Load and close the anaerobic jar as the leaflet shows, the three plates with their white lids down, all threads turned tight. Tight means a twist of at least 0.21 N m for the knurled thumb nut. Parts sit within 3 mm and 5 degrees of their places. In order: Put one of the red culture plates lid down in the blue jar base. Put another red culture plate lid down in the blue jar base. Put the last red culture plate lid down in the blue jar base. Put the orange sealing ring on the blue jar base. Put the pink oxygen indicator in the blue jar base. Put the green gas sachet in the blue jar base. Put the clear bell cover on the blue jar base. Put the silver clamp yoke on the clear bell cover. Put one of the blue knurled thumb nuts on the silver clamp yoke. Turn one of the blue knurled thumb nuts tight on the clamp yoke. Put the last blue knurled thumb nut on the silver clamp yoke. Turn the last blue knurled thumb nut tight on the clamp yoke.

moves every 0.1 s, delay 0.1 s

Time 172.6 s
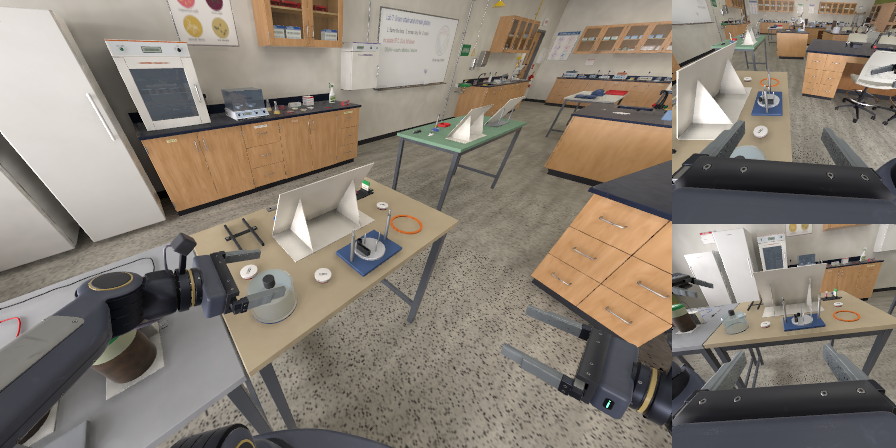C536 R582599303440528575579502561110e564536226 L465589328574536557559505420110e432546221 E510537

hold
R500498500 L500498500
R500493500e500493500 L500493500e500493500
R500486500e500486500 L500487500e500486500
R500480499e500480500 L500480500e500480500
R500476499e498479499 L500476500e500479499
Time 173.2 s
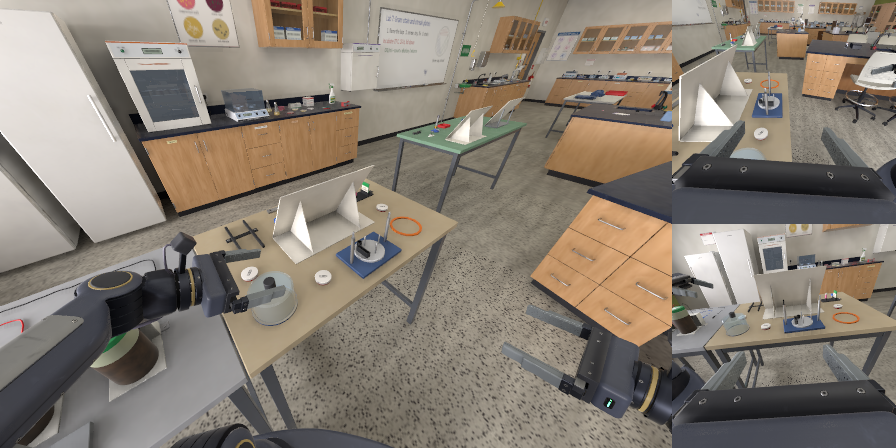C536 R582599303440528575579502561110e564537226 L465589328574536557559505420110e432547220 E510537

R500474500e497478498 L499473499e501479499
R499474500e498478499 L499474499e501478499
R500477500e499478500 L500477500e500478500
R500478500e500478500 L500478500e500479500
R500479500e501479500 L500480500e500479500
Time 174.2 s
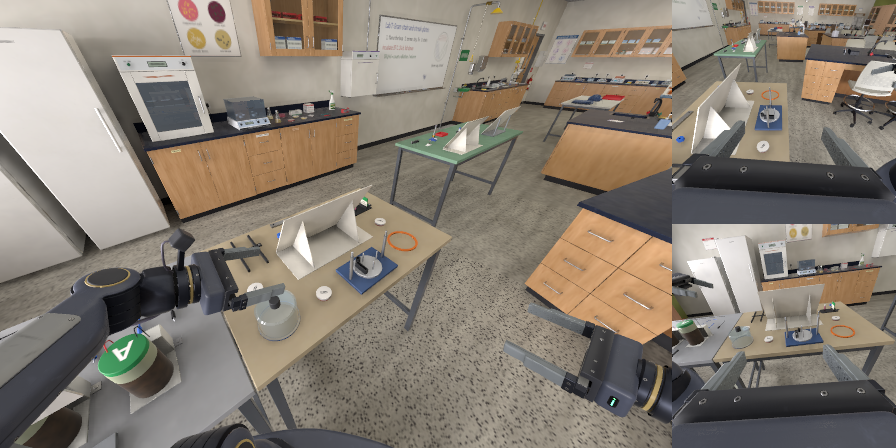C536 R583598303441528575579502561110e563537225 L465587328574536557559505420110e432547220 E510537

R500479500e500479500 L500479499e500479500
R500479500e500479500 L499479500e500479500
R500480500e501479501 L499480500e499479501
R500485500e504479502 L500485500e498478502
R500491500e504486502 L500491500e499485502
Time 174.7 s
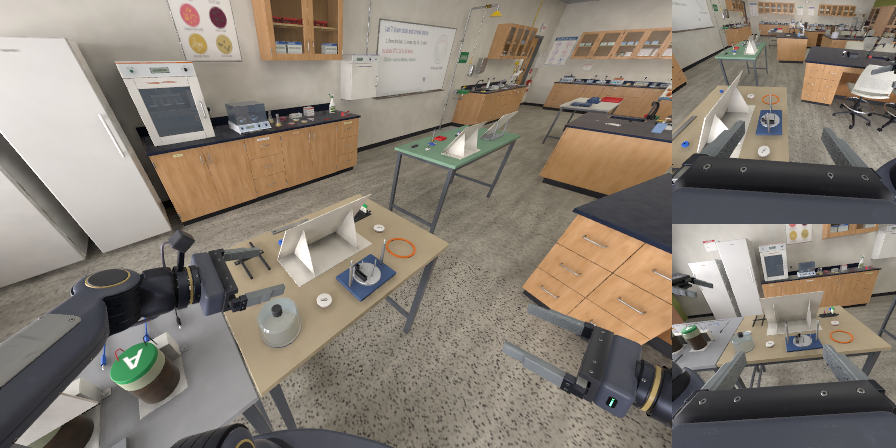C536 R582598303441528575579502561110e563537225 L465588328574536557559505420110e432547220 E510537

L500497500
hold
hold
hold
hold
B500499502
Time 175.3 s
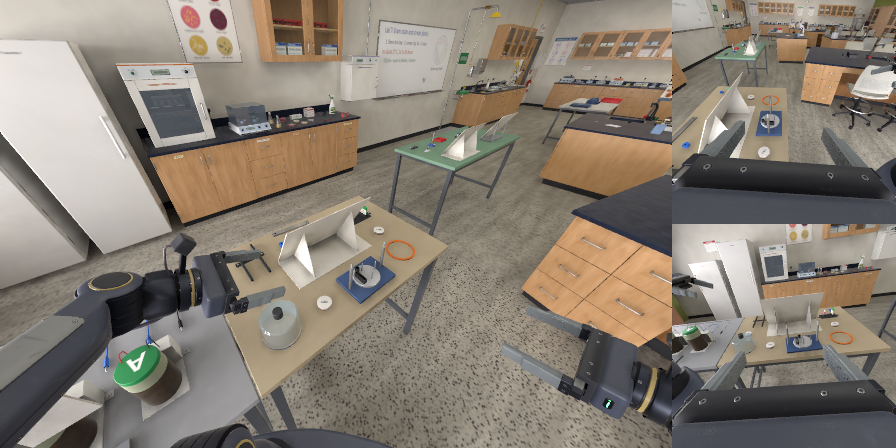C536 R582599303440528575579502561110e565536226 L465589328574536557559505420110e432546221 E510537

B502498508
B504496518
R500500500 B507493528
B509491537
B511489546
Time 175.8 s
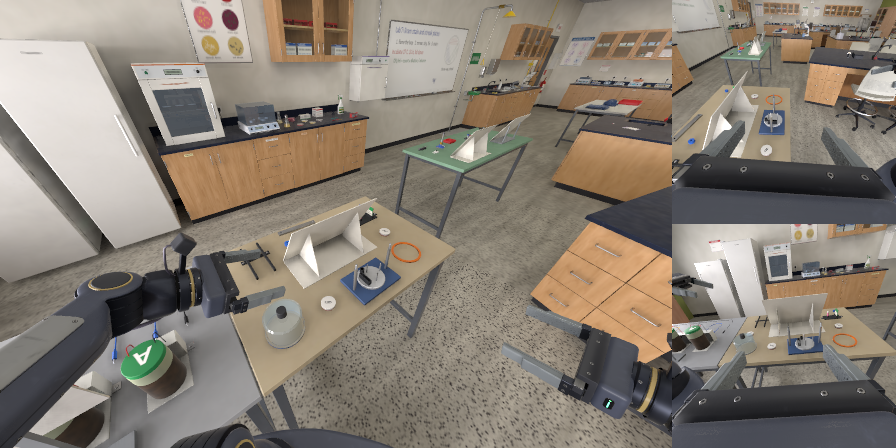C536 R583599303441528575579502561110e565536226 L465589328574536557559505420110e432546221 E510537

B513488554
B515486561
B518484569
B519483574
B520481580
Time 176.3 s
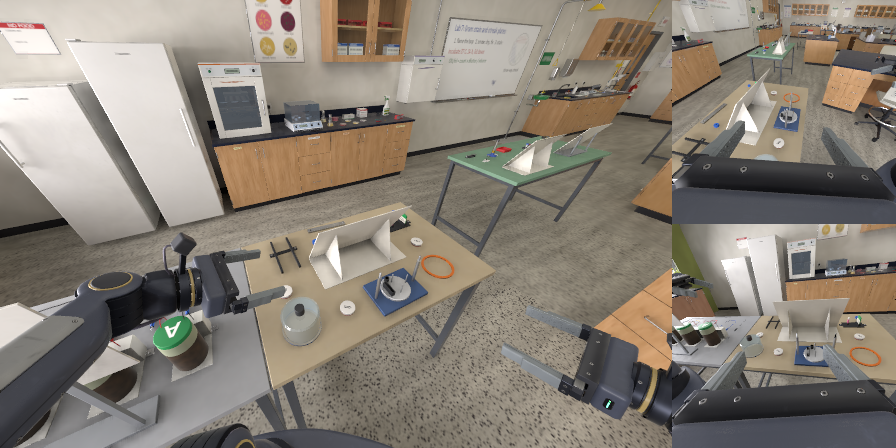C536 R582599303440528575579502561110e565536226 L465589328574536557559505420110e432546221 E510537

B520481582
B521481583
B522481585
B522480586
B521481583
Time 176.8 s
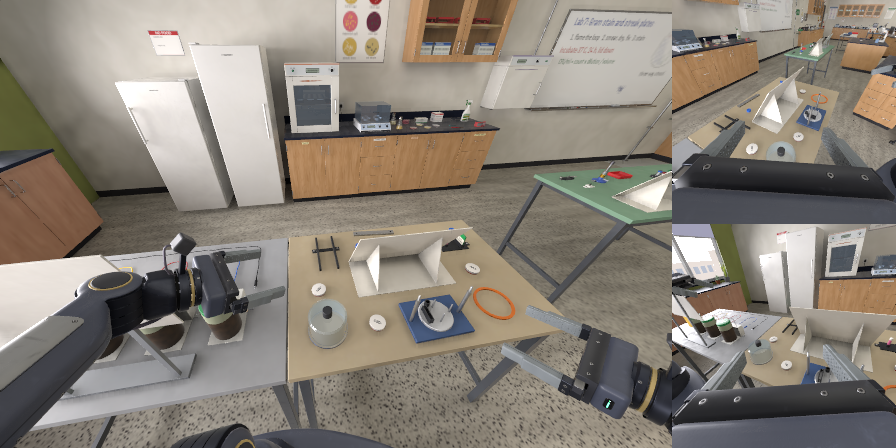C536 R582599303440528575579502561110e564536226 L465589328574536557559505420110e432546221 E510537

B521481583
B520482579
B518483574
B517484569
B515486561
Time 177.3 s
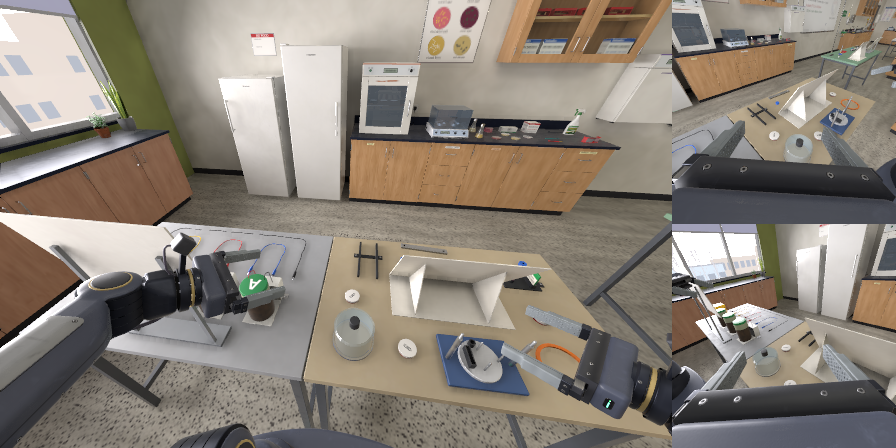C536 R582599303440528575579502561110e564536226 L465589328574536557559505420110e432546221 E510537

B514487555
B511489547
B509491538
B507493529
B505495519
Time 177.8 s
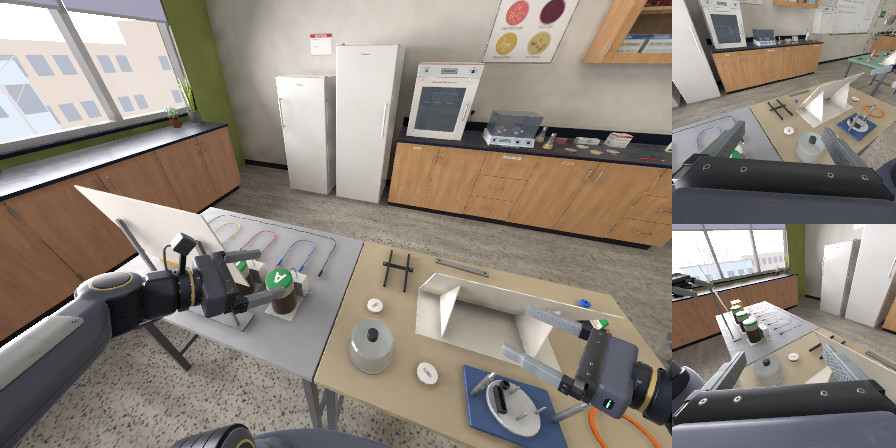C536 R582600303440528575579502561110e564536226 L465589328574536557559505420110e432546220 E510537

hold
hold
hold
hold
hold
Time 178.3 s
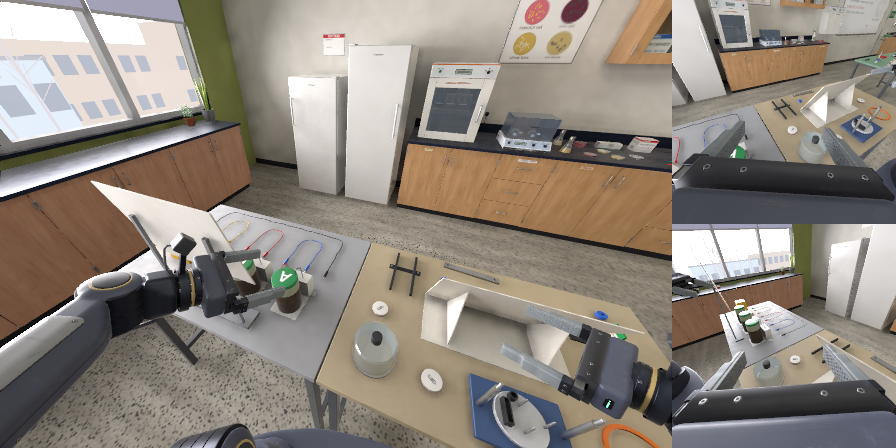C536 R582599303440528575579502561110e564536226 L465589328574536557559505420110e432546221 E510537

hold
E487503
E460510
E425519
E392528
E373533
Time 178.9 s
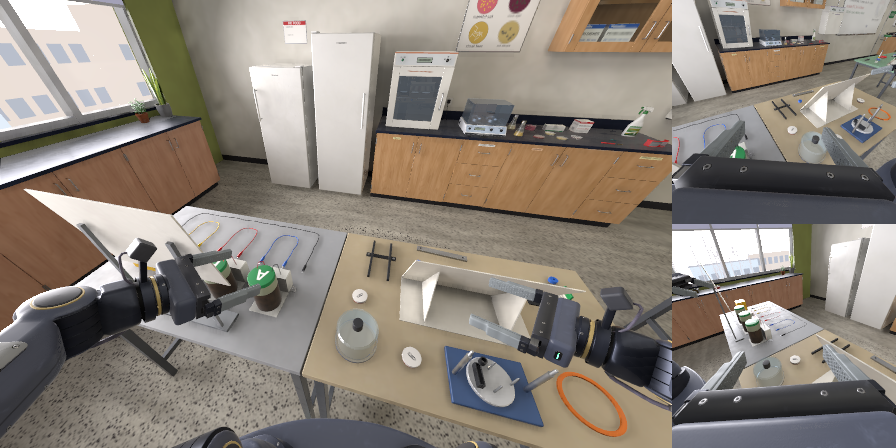C539 R567598317428528564567502575110e563535238 L447588321562536569573505432110e434544209 E500539

E369534
E384530
E412522
hold
hold
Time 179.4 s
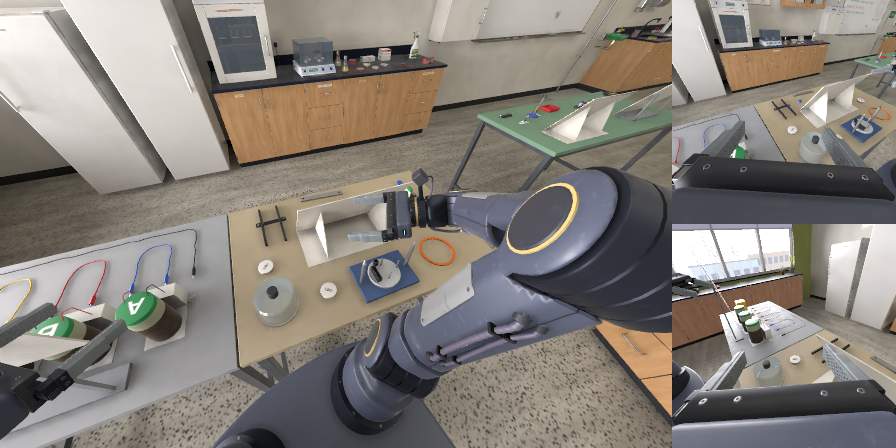C548 R505595342405528512513502599110e546532274 L403585278513536592599505484110e455541178 E466548

hold
hold
hold
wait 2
R499500508498502496500
R498501519496505492500
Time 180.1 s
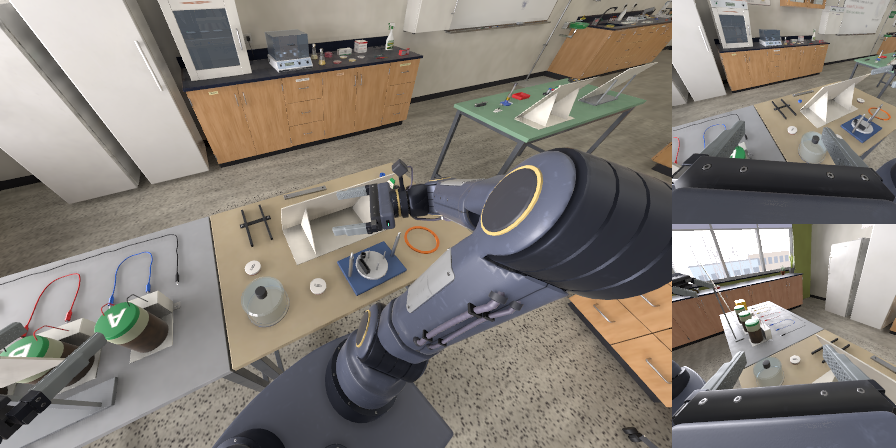C548 R499595342404528507508502600110e543531277 L401584273508536593599505490110e458541176 E463549

R496502534494508485500
R496503546491511480500
R496503553490513476500
R496503556490514475500
R496502557490515474500
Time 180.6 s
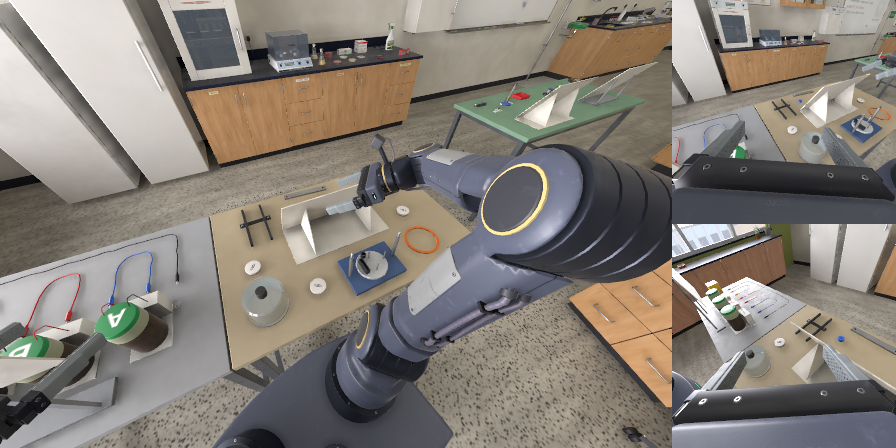C548 R497596360417554515524510596110e545532281 L401584273508536593599505490110e458541176 E463549

R497502556490515475500
R497501557490515474500
R498500557490515474500
R498500556490515475500
R499500554490514475500
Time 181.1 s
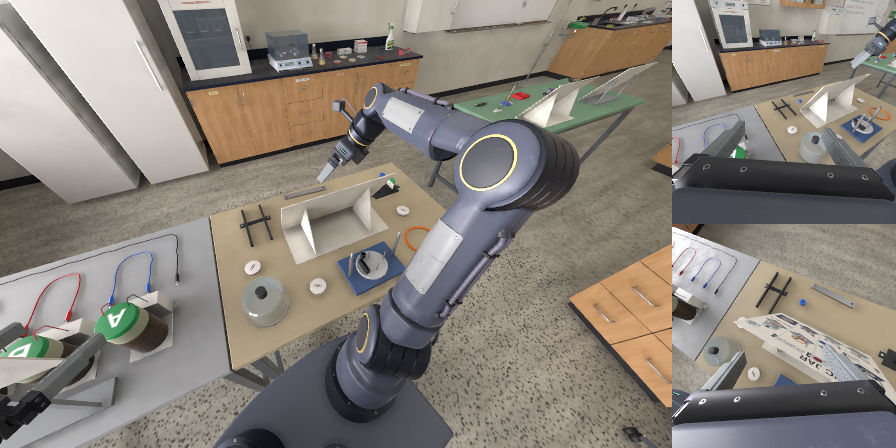C548 R496597389454587518552510585110e549538306 L401584273508536593599505490110e458541176 E463549

R499500546491513478500
R498500536493511481500
R499500520496506488500
R500500508
R502499500500501498500
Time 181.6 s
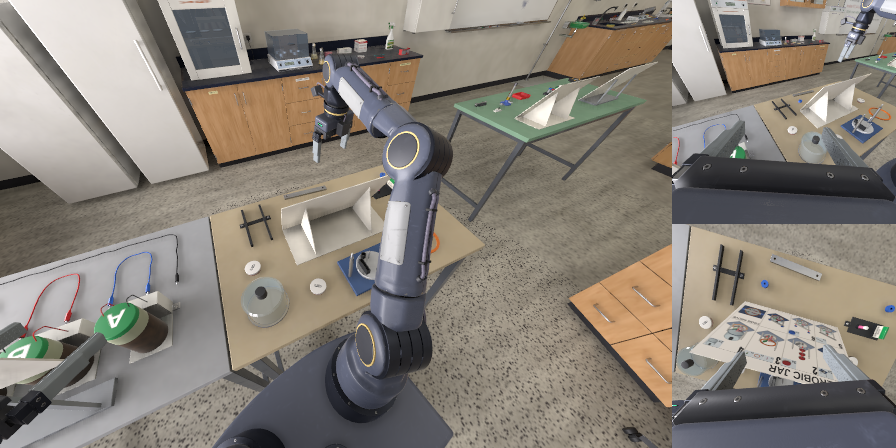C548 R495597410489599510570501572110e533553334 L401584273508536593599505490110e458541175 E463549

hold
hold
hold
hold
hold
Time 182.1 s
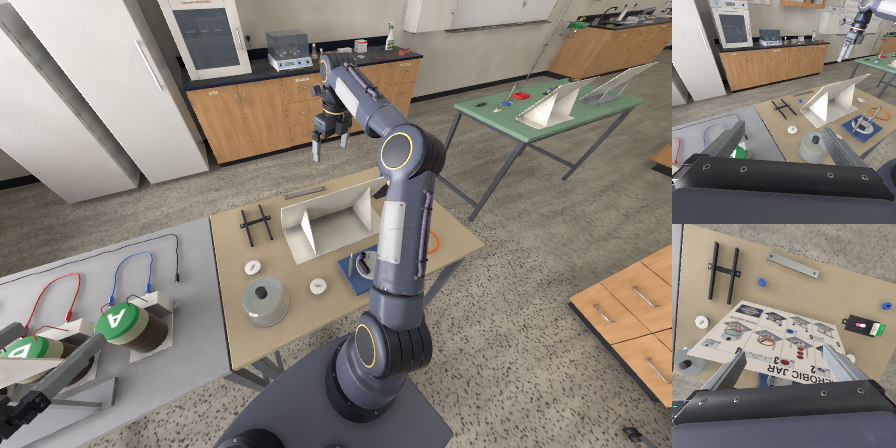C548 R495597411490599510570500571110e532553335 L401584273508536593599505490110e458541175 E463549

R501498498
hold
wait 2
R505499493 L502506505499501500496
R509499487 L504515514498503501493
R512498484 L507528527496506501500
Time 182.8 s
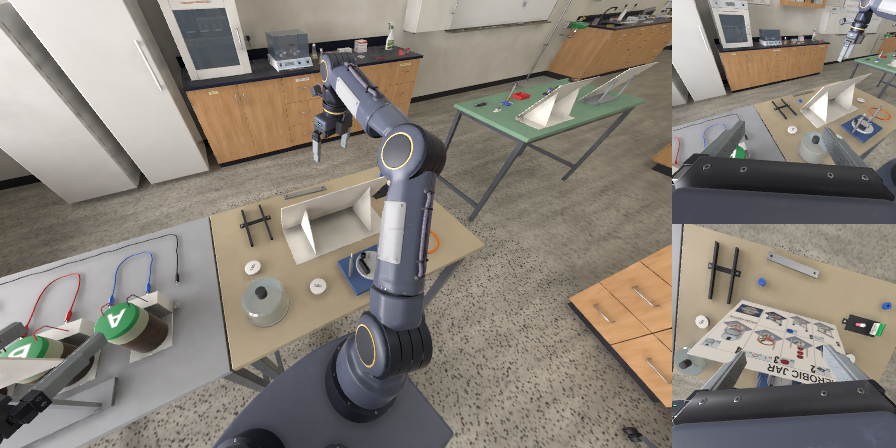C548 R496597410490599509570500571110e533553334 L401585273508537593599505489110e457540176 E463549

R510499485 L508537535494507502495
R506499490 L509543541493508502500
L509545543493509502496
R501499499 L510545544493509502500
L510544543493509502497
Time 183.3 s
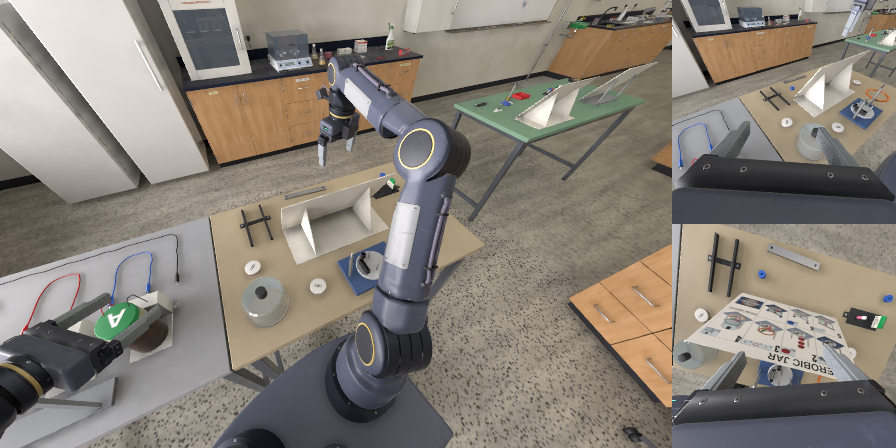C548 R500596405490599510570500571110e537548328 L405604292519546587597506475096e433535188 E463549

L510545543493509502500
L509544543494509502496
L510545544493509502500
L509545543493508502496
L509544543493508502500
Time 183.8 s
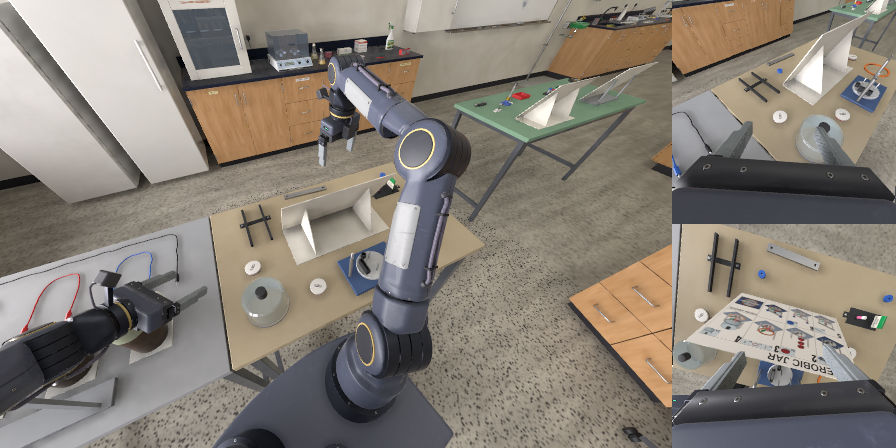C548 R500596405490599510570500571110e538548328 L410628315531557576591505459089e407538217 E463549

L509543543494509503497
L509544543494509503500
L509545542494508502500
L508545541494508502500
L509546539494507502500
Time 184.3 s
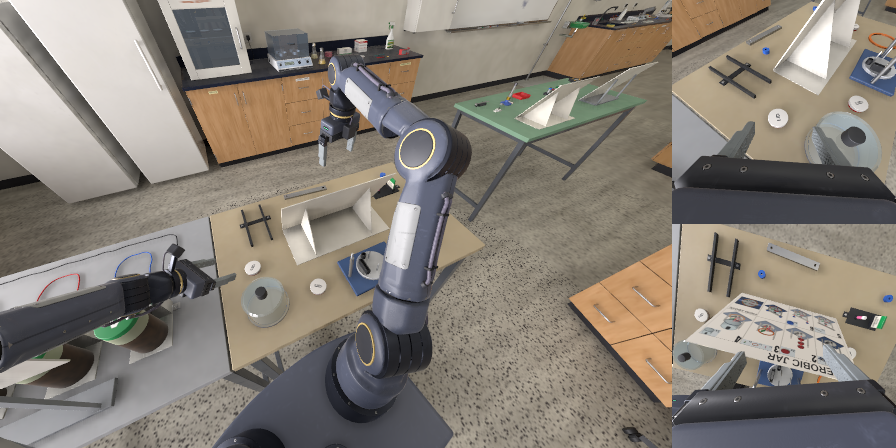C548 R500596404490599510570500571110e538548328 L415651337540567563583502445082e398552249 E463549

L509541532496505502500
L508533522498503501500
L505520511
L502509504
hold
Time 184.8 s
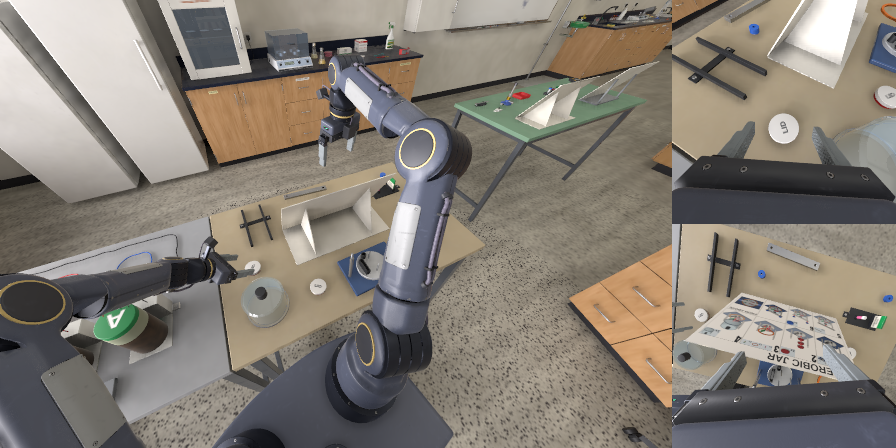C549 R500596404490599510570500571110e538548327 L420670352544572554578500437082e400568269 E463549

hold
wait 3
R499499498 L500499498
hold
L500499498
hold
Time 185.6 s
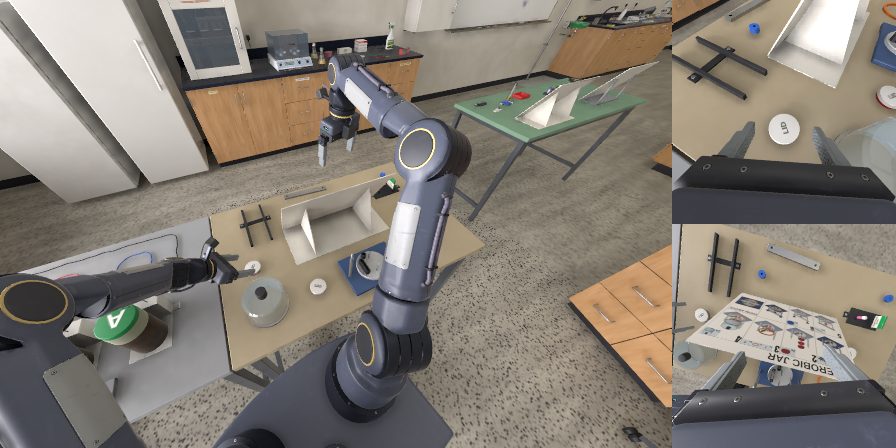C548 R500596404490599510570500571110e538548328 L420671352543572555578500438082e399568270 E463549

hold
L502503501
L505509504
L509516508
L509519509
L507519507499500500500
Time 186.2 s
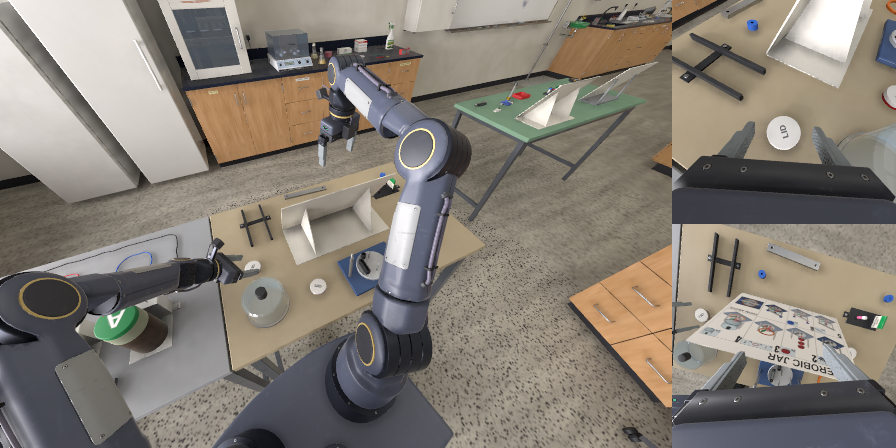C548 R500596404490599510570500571110e538548328 L422675355544572554578500438082e399571272 E463549

L504515504
L502510500
L501506499
hold
hold
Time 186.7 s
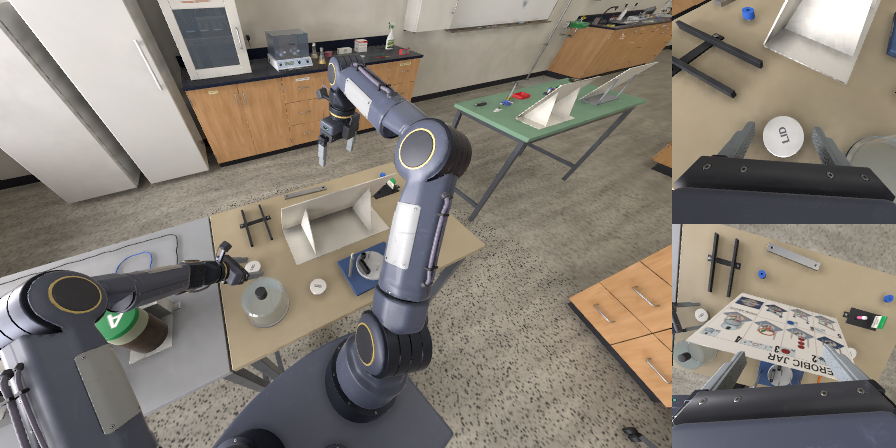C549 R500596404490599510570500571110e538548328 L424682356544572554578499438082e399577276 E463549

hold
L499500498500500500463
hold
hold
L500499499
hold
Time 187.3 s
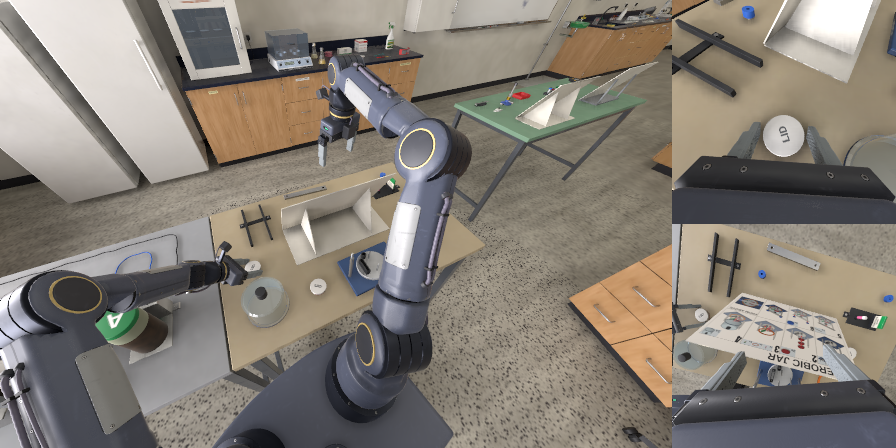C549 R500596404490599510570500571110e538548328 L424682356543572554578499438059e399578276 E463549

hold
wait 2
L500493499
L501485498
L503472495
L507461491
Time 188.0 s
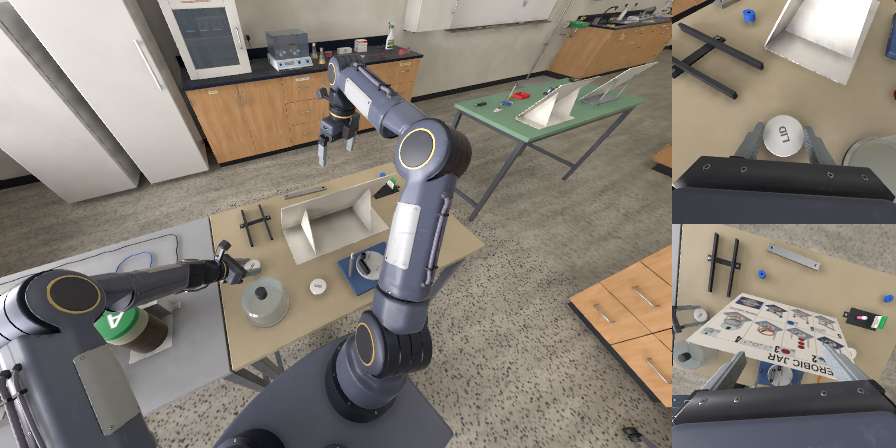C549 R500596404490599510570500571110e538548327 L424679356543572554578499438055e400576275 E463549

L511453485
L515450479
L517450476500500500500
L518450476
L518450476
